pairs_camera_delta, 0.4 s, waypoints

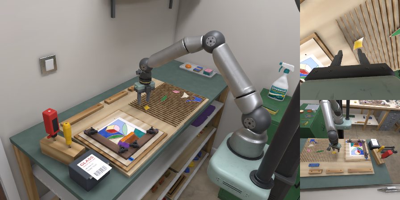R -38 7 1305, -9 85 51, 83 -22 51, 48. Base. Camera 762, 8 -86 -51

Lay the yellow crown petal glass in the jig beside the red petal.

position x=+17 y=+5 z=+36 rotation rx=-0.8 ry=+6.9 rz=+4.2 | base forward=+0 left=+0 turn_left=+0.0
